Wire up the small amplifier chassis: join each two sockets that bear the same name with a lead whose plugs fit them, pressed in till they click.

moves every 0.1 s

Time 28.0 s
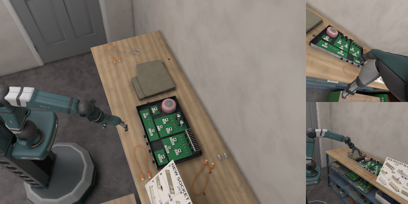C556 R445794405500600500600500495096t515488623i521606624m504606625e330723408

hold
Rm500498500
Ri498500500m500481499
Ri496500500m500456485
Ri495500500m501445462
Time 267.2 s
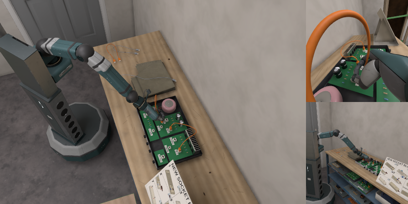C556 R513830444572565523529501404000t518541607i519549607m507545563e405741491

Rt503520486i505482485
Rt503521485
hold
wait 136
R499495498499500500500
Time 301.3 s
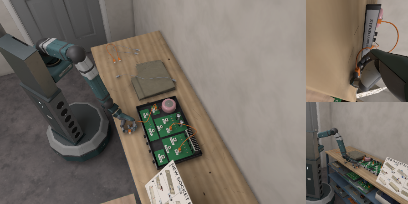C556 R460849425513561422599500516005t517532606i518559608m506544571e396734481

Rt502517491i504483489m500500497
Rt502519489i504481487m500500497
R500500500t502520489i504480487m500500497
R500496500t502519490m500500497
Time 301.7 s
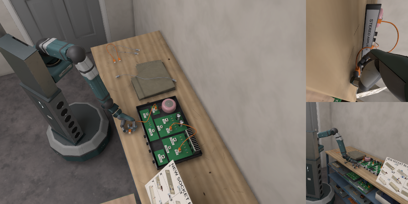C556 R460849425513561422599500516002t518534605i519558608m506544567e396734481

R500491500i504480487m500500497
R500484500
R499479500
R500478500i504480486m500501499
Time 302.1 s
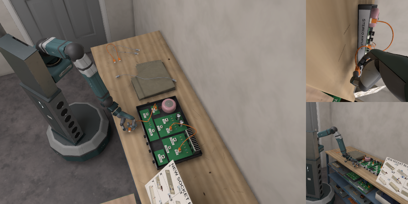C556 R460843425513561422599500516002t518534605i518558608m506544564e394729482

R500482500
R500490500
hold
hold
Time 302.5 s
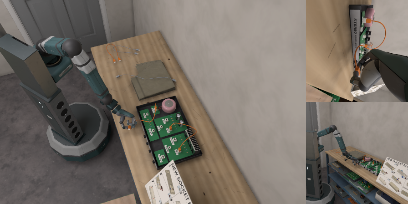C556 R460838425513561422599500516003t518534605i519558608m506545563e392725484

hold
hold
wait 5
R500499500502501499500
R501498500505503498500
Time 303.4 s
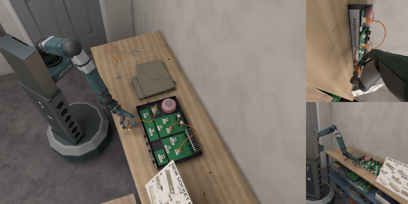C556 R460838425513562423599498515003t518534605i519558608m506545563e392725484

R502497500509505497500
R503496500513508496500
R504494501516510495500t502518491i504479485m500501499
R504494501518512494500
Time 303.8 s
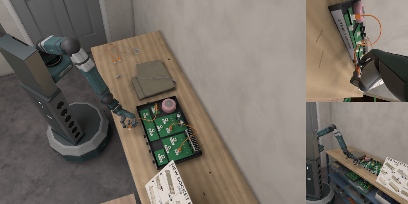C556 R462837425508576436600490501003t518534605i519558608m506545563e391723484

R504494501518513494500
R504495500518513494500
R505495500518513494500
R504495501517514495500
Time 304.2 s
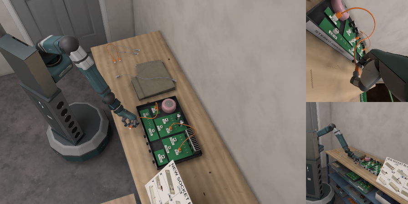C556 R463835426505590457596484478003t518534606i519558608m506546562e390721485

R504495501517514495500
R504495501517515495500
R504495500516515495500
R504496500515515495500
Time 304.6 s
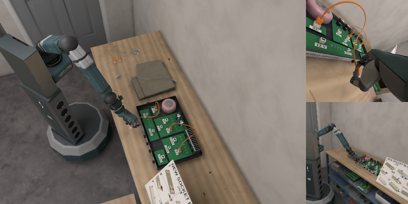C556 R465834427505598480587486453003t518534606i519558608m506546562e389720485

R506496501515515494500
R509496503515516493500
R517496505514515491500
R525496507513515489500
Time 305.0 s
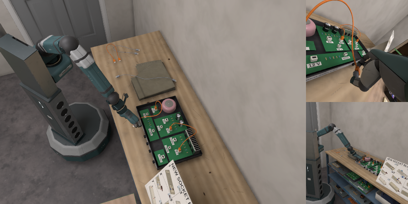C556 R471832430514599499572489432003t518534606i519558608m506546562e390721485

R529496509512515488500
R530496509512514487500
R531496510512514487500
R531497510513514487500
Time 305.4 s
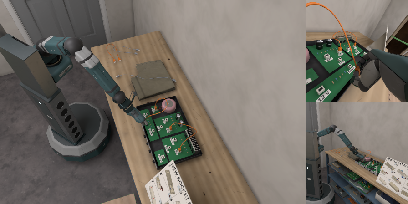C556 R485830434534593512554491416003t518534606i519558608m506546562e394725486

R532498510513513487500
R532500510513513487500
R533505511511511486500
R533511511508508486500
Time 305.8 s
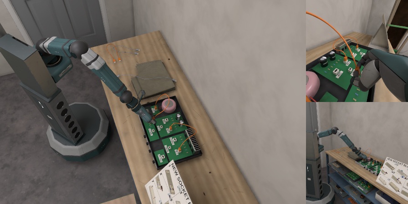C556 R500831439554582520538498407003t518534606i519558608m506546562e399732488

R531515510506506487500
R528514509505505488500
R520510507504504490500
R513507505503502494500
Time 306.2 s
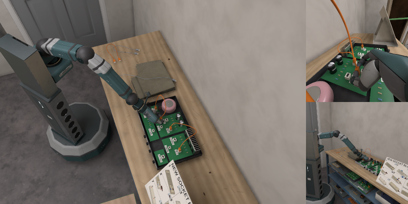C556 R511836442567571522531500405003t518534606i519558608m506546562e405743489

R506503502501501497500
Ri504479484
hold
hold
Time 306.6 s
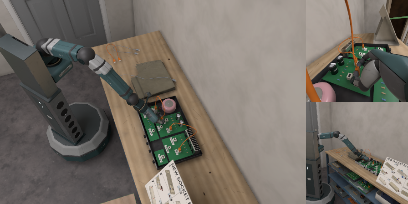C556 R512836442569569522531500405003t518534606i519558608m506546562e405745489

hold
hold
R500500500
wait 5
R501500501500500498500
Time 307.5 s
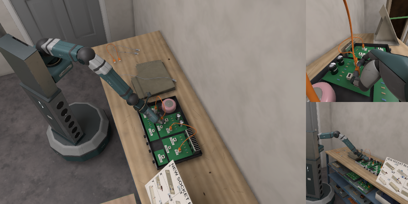C556 R512836442569569522531500405003t518534606i519558608m506546562e405745489

R503501501500501495500t503523488i506475479
R505502502500502492500t503524486i506474477
R506502502500502490500
R507502503500502489500
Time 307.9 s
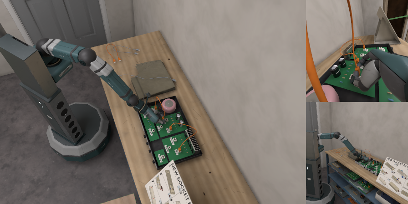C556 R515836443577560520528496404003t518534605i518558608m506546562e406748490

R507503503500502489500
R507503503500501489500
R506502502500501489500
R507502502500501489500
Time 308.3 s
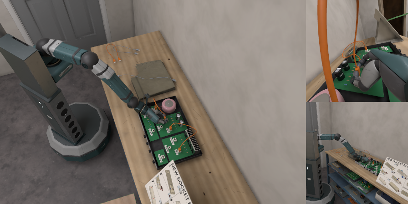C556 R518837444586547519525492404003t518534605i518558608m506546562e408755490

R506503502500501489500
R504504502500501492500
R502505501500500495500
hold
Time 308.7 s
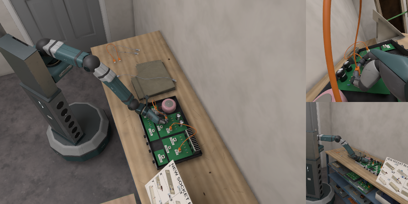C556 R520838445591538518524489404003t518534605i518558608m506546562e409762490

R500501500
hold
hold
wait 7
R500500500
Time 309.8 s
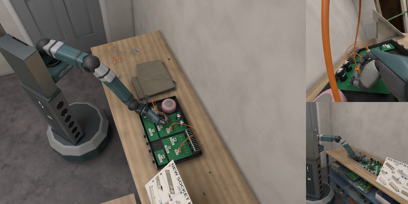C556 R520839445591538518524489404003t518534605i518558608m506546562e409762490

R501501499499500500500
R500502499
R500503500
R500503500t503524487i507474476
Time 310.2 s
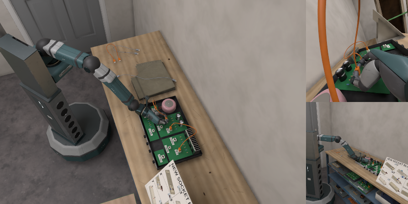C556 R520839444591538518524488404003t518534605i518558608m506546562e409763490

R500504500
R501504500500500500500
R501505501
R501506501
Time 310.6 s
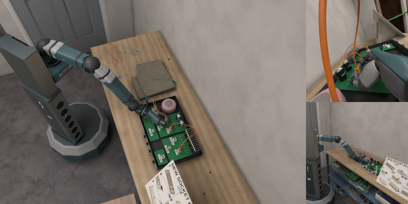C556 R520840444591538518524488404003t519534605i518558608m506546562e409764490

R502507501
hold
hold
hold
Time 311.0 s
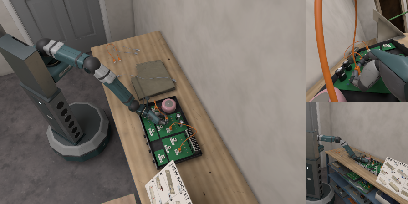C556 R520840444591538518524488404003t520534605i518558607m506546562e409765490

R500505501500500500500
R501506501
R501507502t501523488
R501508503
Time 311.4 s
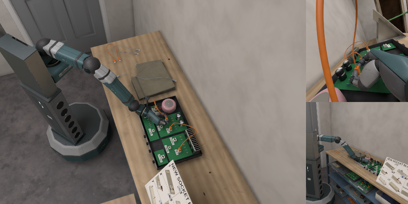C556 R521840444591537518524487404003t520534605i518558607m506546562e409765490

R501509503
R501510503
R501511503
R500512503
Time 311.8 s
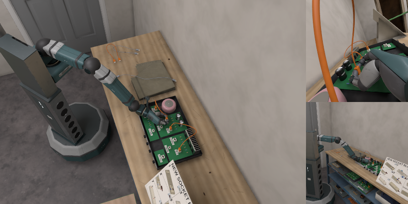C556 R521841444591537518524487404003t521534605i518558607m506546562e409766490

R500512504
Rt501525484i506475482
hold
hold
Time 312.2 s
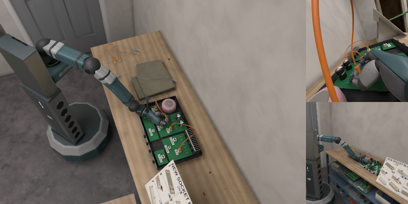C556 R521841445591537518524487404002t522536604i518559608m506546562e409767490

R500510503
R500510503501500501500
R500506502t499512494i503485492
R500501500t500499500i500499500
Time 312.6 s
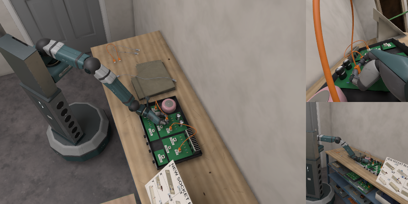C556 R521841445591538518524488404002t522536604i518559608m506546562e409766490

R500498499t500497501i500501500
R500498499t500496501i500503500
R500496500t498494500i499505499m500499503
R500493500t496494501i499505499m500498507
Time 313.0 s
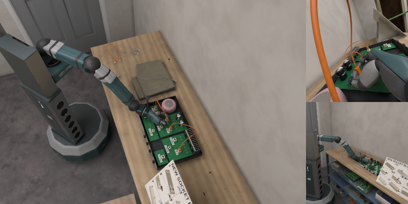C556 R521840445591538518524488404009t521530605i518564608m506545564e409765490

R499491501t496497501m500498507
R499488502t497500501i500501500m500499507
R499489501i500499500m500500505
Rm500500504
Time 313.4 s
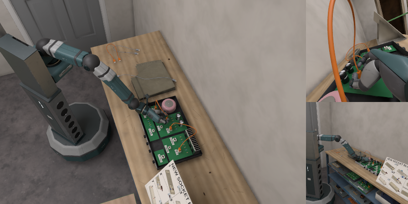C556 R520835445591538518524488404011t518529606i517566608m506543572e409760491

hold
hold
Rt500504500i501495500
R500500499
Rt500504500i501495500
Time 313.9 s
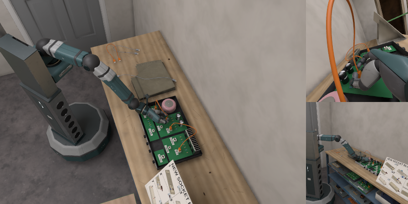C556 R520836445591538518524488404006t518531606i518562608m506543574e409760490

R500500499i500495500
Rt500502500i500495500
Rt500498500i500495500
R500502500t500496500i501494500
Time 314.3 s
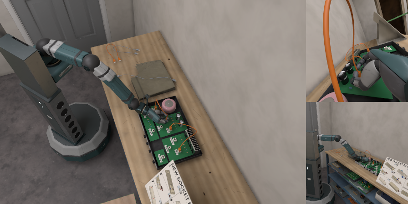C556 R520836444591538518524488404001t518534606i518556608m506543574e409760490

R500505500i501494499
R500508502t500498500i501495499
R499511503i501495498
R499514502t499503499i500498498
